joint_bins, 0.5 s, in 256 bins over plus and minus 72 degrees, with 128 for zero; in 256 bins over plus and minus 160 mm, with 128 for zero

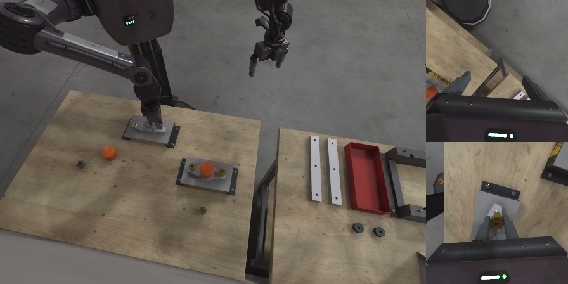R joints 112 18 -129 109 -53 10 -78, 425 -76 109, 1 0 -100, 97 -26 1, 27. L joints -28 133 21 102 -67 33 128, 471 375 276, 0 0 -100, 0 100 0, 110. Torso joints 806. Base. Camera 973 -83 896, -42 20 -89, 41 91 1

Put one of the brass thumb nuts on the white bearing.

126 127 127 126 128 129 127 0 128 128 128 128 128 128 128 255 128 128 128 128
